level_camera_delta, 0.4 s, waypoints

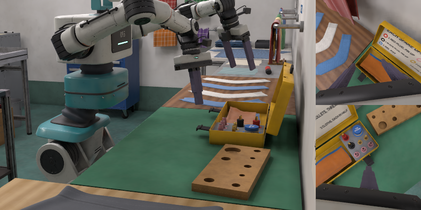R 142 345 1492, 15 97 -17, -87 4 -49, 0. L 331 251 1707, 32 93 16, 52 -3 -85, 100. Base. Camera 1265, 0 23 97, 100 1 0

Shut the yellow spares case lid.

R480515489494455484503 L525458423507544476499 B500500500
